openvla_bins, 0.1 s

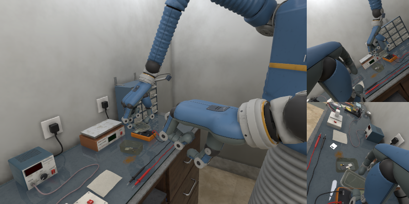R -69 118 882, 12 94 31, -82 27 -50, 32, tips 29 35 180, 30 115 181, 10 71 111, -18 66 98. L 79 132 494, -32 74 59, 66 62 -43, 22, tips 29 -42 177, 31 -109 179, 11 -70 119, -18 -65 106. Camera 458, -5 -95 -30

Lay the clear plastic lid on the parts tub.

122 131 120 127 114 123 27 128 128 128 128 128 128 128 128 128 128 128 128 128 128 128 128 128 128 36 128 128 128 128 128 128 128 128 128 128 128 128
